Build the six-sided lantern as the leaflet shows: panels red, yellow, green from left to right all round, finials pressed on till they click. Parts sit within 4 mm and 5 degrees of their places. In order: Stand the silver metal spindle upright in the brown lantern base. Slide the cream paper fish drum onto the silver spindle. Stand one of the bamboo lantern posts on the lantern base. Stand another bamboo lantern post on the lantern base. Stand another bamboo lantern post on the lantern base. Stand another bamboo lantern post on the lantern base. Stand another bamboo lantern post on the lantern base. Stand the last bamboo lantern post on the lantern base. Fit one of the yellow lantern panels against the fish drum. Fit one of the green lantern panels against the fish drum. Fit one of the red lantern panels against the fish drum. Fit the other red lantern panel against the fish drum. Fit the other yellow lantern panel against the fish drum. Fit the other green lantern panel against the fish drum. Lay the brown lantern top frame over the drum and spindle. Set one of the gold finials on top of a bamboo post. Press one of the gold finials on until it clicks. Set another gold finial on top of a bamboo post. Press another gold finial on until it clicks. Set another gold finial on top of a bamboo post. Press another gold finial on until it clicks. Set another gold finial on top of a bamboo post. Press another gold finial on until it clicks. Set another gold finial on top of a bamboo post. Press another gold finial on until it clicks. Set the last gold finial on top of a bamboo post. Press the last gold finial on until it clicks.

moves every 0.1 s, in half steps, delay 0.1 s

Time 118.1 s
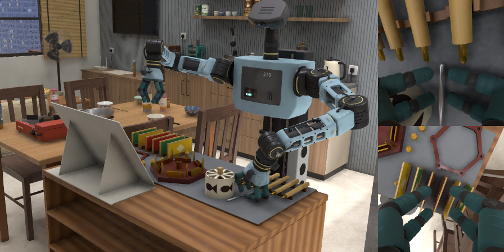C515 R463589690493598484409500541024t519480631i519520631m481520631r481480631e485557769 L552647578475591535554542427015t519515608i519484609m481484609r481516608e635575582

L501506503t500496501i500505500m500505500r500496501
Lt500496500i500505500m500505500r500496501
Lt500496500i500505500m500505500r500496501
Lt500496501i500505500m500505500r500496501
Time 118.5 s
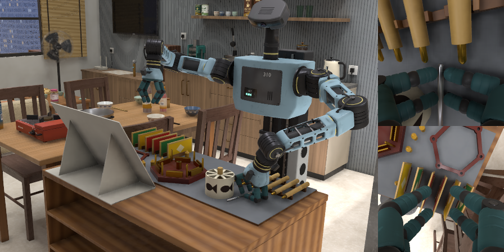C515 R463589690493598484409500541024t519480631i519520631m481520631r481480631e485557769 L552647578475591535554542427005t519510608i519489609m481490609r481511608e635575582

Lt500496501i500505500m500505500r500496501
Lt500499499i500503498m500503498r500498499
Lt500499498i500503497m500504497r500497498
L501502503m500504496r500497497
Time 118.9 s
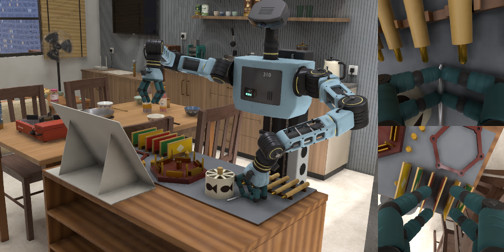C515 R463589690493598484409500541024t519480631i519520631m481520631r481480631e485557769 L552647578475590535554543427000t519507610i519492610m481493610r481508609e635575582

Lm500503497
Lr500497498
L504498502
hold
hold
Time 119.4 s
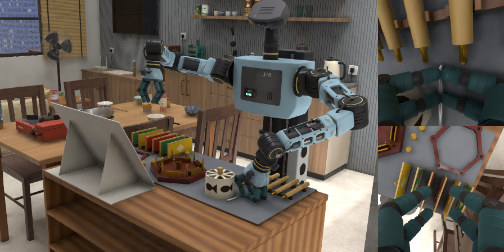C515 R463589690493599484409500541024t519480631i519520631m481520631r481480631e485557769 L552648578475590535554543428000t519508608i519493609m481493609r481508608e635575582

L502498501
Lt500498498i500504497m500504497r500496497
Lt500497498m500505496
Li500505497m500506496r500495496
